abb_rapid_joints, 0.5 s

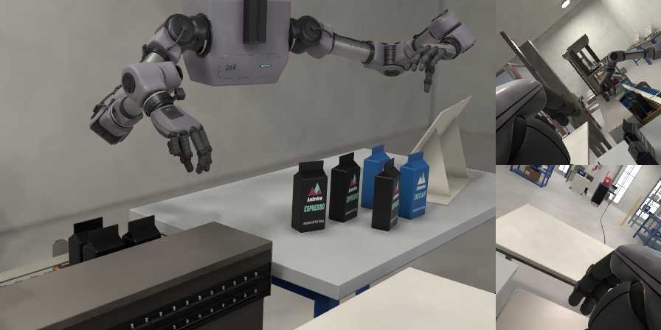R joints 24 45 102 55 -73 5, 586 -438 1014, 18 18 -97, 97 13 20, 32, tips 15 23 124, 23 71 125, 5 70 125, -11 40 66, -27 37 59. L joints 23 73 106 138 -72 -53, 452 331 1154, 15 -55 -82, -21 80 -57, 96, tips 15 12 123, 26 -106 124, 5 -106 125, -16 -106 122, -40 -102 103. Torso joints 426. Base. Camera 1784 -1059 1354, -82 51 -24, 52 85 3
T_ROB_R: MoveAbsJ [23.9,44.6,102.0,54.9,-73.2,5.0], vmax, fine, tool0;
T_ROB_R: g_MoveTo 31.8;
T_ROB_R: Set_thumb [15.1,23.5,123.9];
T_ROB_R: Set_index [22.6,70.7,125.3];
T_ROB_R: Set_middle [5.0,70.0,124.7];
T_ROB_R: Set_ring [-11.3,39.9,65.9];
T_ROB_R: Set_little [-27.0,37.2,59.3];
T_ROB_L: MoveAbsJ [23.2,72.7,105.6,137.8,-72.5,-53.0], vmax, fine, tool0;
T_ROB_L: g_MoveTo 96.0;
T_ROB_L: Set_thumb [15.4,12.4,123.0];
T_ROB_L: Set_index [25.9,-105.5,124.4];
T_ROB_L: Set_middle [5.0,-106.5,125.0];
T_ROB_L: Set_ring [-16.1,-106.3,121.9];
T_ROB_L: Set_little [-39.7,-102.0,103.2];
Set_torso [426.5];
Set_base [0.0,0.0,0.0];

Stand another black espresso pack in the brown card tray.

T_ROB_R: MoveAbsJ [36.7,11.4,96.9,13.6,-83.9,9.4], vmax, fine, tool0;
T_ROB_R: Set_thumb [15.2,23.4,123.9];
T_ROB_R: Set_index [22.9,70.7,125.3];
T_ROB_R: Set_ring [-11.4,39.9,66.0];
T_ROB_R: Set_little [-27.4,37.2,58.7];
T_ROB_L: MoveAbsJ [23.0,72.9,105.6,138.0,-72.3,-53.2], vmax, fine, tool0;
T_ROB_L: Set_thumb [15.5,12.4,123.1];
T_ROB_L: Set_index [26.2,-105.1,124.8];
T_ROB_L: Set_middle [5.0,-105.8,125.2];
T_ROB_L: Set_ring [-16.3,-106.8,121.8];
T_ROB_L: Set_little [-39.8,-102.0,103.3];
Set_base [0.0,-0.1,0.0];
